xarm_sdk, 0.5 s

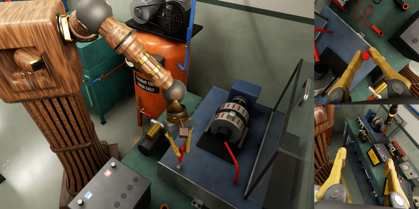R 369 -96 1263, -3 92 -39, 96 14 25, 100. L 541 525 1134, 40 8 -91, 19 -98 0, 16. Camera 883 366 1712, -70 15 -70, 20 98 1
right.set_servo_cartesian([368.7, -95.6, 1262.7, 147.0, -62.1, 128.4])
right.set_gripper_position(850)
left.set_servo_cartesian([540.5, 525.0, 1134.1, 180.0, -24.0, 10.7])
left.set_gripper_position(132)

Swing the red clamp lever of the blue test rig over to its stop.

right.set_servo_cartesian([367.9, -96.6, 1262.7, 146.9, -62.0, 128.4])
left.set_servo_cartesian([518.4, 501.5, 1129.3, 186.2, -22.9, 12.7])
left.set_gripper_position(0)
